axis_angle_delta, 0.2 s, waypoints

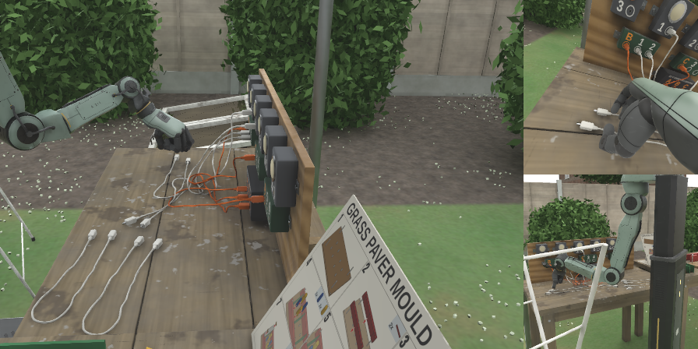R 656 16 45, 19 14 -97, 61 -79 1, 14, tips 22 33 129, 23 80 131, 8 52 89, -13 49 80. Base. Camera -85 -1376 613, 58 72 -38, 79 -62 3

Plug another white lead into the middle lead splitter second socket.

position: 0.3 0.5 -0.3; rotation: 0.00 0.00 1.00 1.0; gripper: 1.4; thumb: 0.0 0.1 0.0; index: 0.0 -0.2 0.0; middle: 0.0 0.0 0.0; ring: 0.0 0.0 0.0
